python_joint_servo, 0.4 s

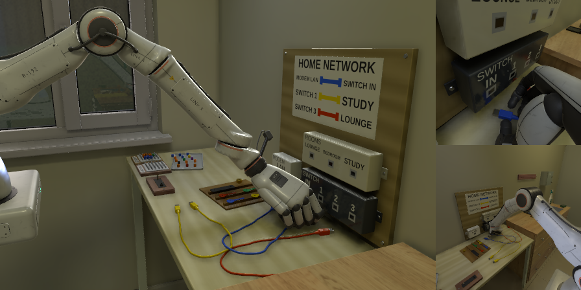R joints 7 53 84 -88 25 139, 840 -158 -1, 42 16 -90, 34 -94 -1, 14, tips 24 42 154, 25 92 157, 9 62 105, -14 57 94, -30 55 84. Torso joints 529. Base. Camera 261 -917 462, 38 89 -26, 92 -40 0
arm.servo_j([0.129, 0.924, 1.472, -1.544, 0.441, 2.427])
arm.gripper.move(0.014)
arm.move_thumb(0.024, 0.042, 0.154)
arm.move_index(0.025, 0.092, 0.157)
arm.move_middle(0.009, 0.062, 0.105)
arm.move_ring(-0.014, 0.057, 0.094)
arm.move_little(-0.030, 0.055, 0.084)
torso.move(0.529)
base.move(0.000, 0.000, 0.000)

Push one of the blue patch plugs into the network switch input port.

arm.servo_j([0.128, 0.929, 1.471, -1.553, 0.442, 2.441])
arm.gripper.move(0.007)
arm.move_thumb(0.024, 0.047, 0.154)
arm.move_index(0.025, 0.086, 0.156)
